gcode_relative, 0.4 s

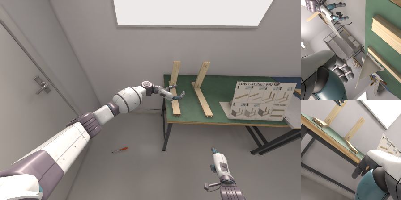R 358 -400 759, 44 -20 -88, 87 -17 47, 55, tips 22 7 153, 21 109 155, 9 54 93. L 766 -190 994, 58 -82 1, 80 57 19, 62, tips 21 -17 153, 33 -100 155, 9 -99 155. Base. Head 2 46. Camera 126 3 1537, 70 3 -72, 4 -100 0

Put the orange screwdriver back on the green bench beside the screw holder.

T1 G91 G1 X0.0 Y0.0 Z0.0 A0.0 B0.0 C0.0 S55.0
T2 G91 G1 X37.6 Y44.5 Z-34.7 A-13.4 B25.6 C17.8 S62.3
